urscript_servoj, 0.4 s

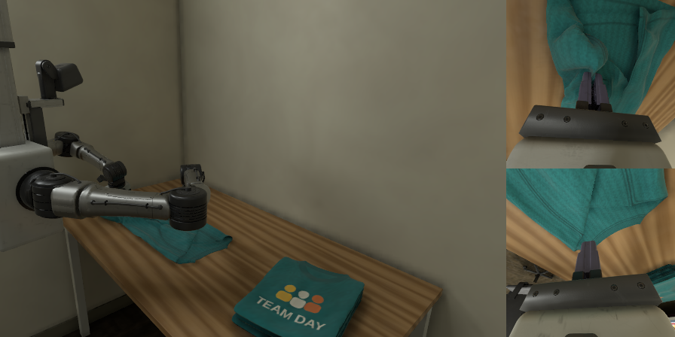R joints 87 64 -90 115 88 -88 -4, 462 -323 132, 0 0 -100, 82 -57 0, 0. L joints 89 31 -104 119 71 -90 -2, 448 124 75, 20 22 -96, 98 -5 19, 4. Torso joints 217. Base. Camera -346 -1194 690, 77 57 -29, 60 -80 3
servoj([1.5264, 1.1145, -1.5745, 2.0038, 1.5362, -1.5388, -0.0714]) # right
rq_move(255) # right
servoj([1.5603, 0.5459, -1.8171, 2.0800, 1.2361, -1.5758, -0.0270]) # left
rq_move(244) # left
set_torso([0.217])
set_base([0.000, 0.000, 0.0000])

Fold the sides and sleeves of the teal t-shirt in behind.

servoj([1.5290, 1.1151, -1.5732, 2.0045, 1.5385, -1.5418, -0.0713]) # right
rq_move(253) # right
servoj([1.5867, 0.5283, -1.8213, 2.1882, 1.3118, -1.6231, 0.0764]) # left
rq_move(242) # left
set_torso([0.215])
